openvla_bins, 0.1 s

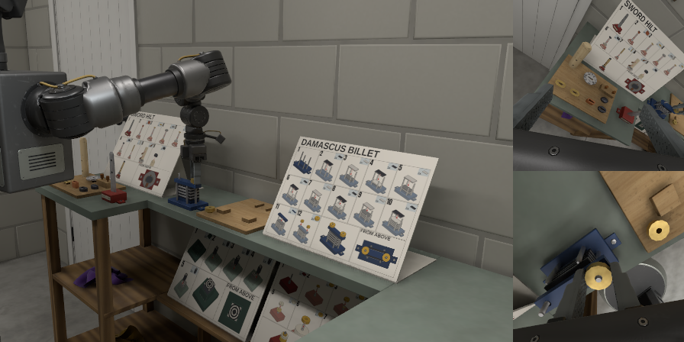R -199 27 1599, -1 97 23, 37 22 -90, 30. L -838 -270 1707, 59 53 61, 79 -23 -57, 110. Base. Camera 1306, 1 -97 -23

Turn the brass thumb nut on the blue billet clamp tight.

128 128 128 127 168 137 3 128 128 128 128 128 128 255 128 128 128
